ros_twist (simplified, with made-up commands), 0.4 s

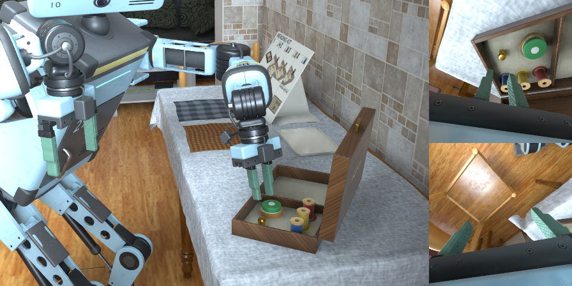R 304 -376 280, 0 0 -100, 0 100 0, 110. L 583 -67 102, 22 -14 -96, 57 82 1, 27. Base. Camera 846 -1114 658, -32 87 -37, 94 34 -1

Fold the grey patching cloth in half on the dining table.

right_twist: {linear: {x: 0.000, y: 0.000, z: 0.000}, angular: {x: 0.00, y: 0.00, z: 0.00}}
right_gripper: {position: 0.110}
left_twist: {linear: {x: 0.000, y: 0.000, z: 0.000}, angular: {x: 0.00, y: 0.00, z: 0.00}}
left_gripper: {position: 0.027}
cmd_vel: {linear: {x: -0.003, y: 0.032}, angular: {z: 0.050}}
